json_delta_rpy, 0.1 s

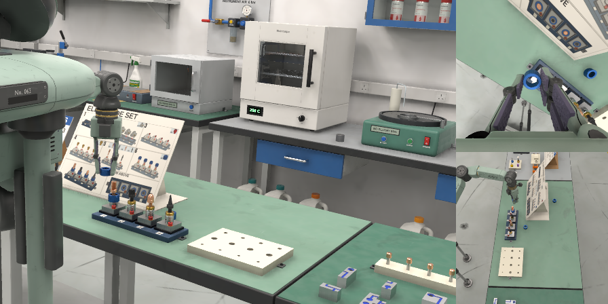R 754 116 139, 0 0 -100, 41 -91 0, 30. Base. Camera -709 -738 584, 93 31 -22, 33 -94 7

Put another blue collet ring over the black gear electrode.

{"arm": {"position": {"x": -5.6, "y": -14.8, "z": 2.7}, "rotation": {"roll": 0.1, "pitch": -0.1, "yaw": 10.8}, "grip": 0.18}}
